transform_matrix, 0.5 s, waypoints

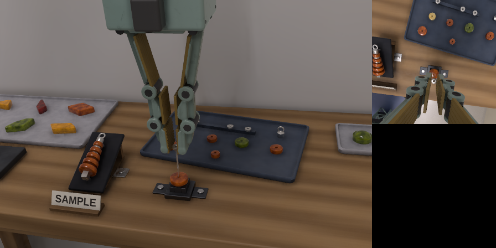R 598 -381 953, 0 0 -100, 0 -100 0, 11. Camera 129 -532 1256, 83 24 -50, 23 -97 -7
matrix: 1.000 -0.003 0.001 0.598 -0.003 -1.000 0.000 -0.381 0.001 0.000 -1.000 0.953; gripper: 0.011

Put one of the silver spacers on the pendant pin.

matrix: 1.000 -0.003 0.002 0.598 -0.003 -1.000 0.000 -0.381 0.002 0.000 -1.000 0.913; gripper: 0.009
